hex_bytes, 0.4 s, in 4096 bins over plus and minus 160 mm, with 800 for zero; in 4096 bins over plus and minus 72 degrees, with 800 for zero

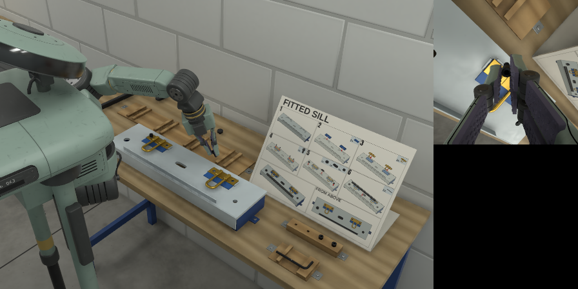R -10 835 1138, 31 94 13, 94 -32 6, 10. Base. Camera 976, 0 59 81, 100 -1 0

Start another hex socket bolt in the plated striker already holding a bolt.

AF755F7468DB7FE4A9FFF800800800
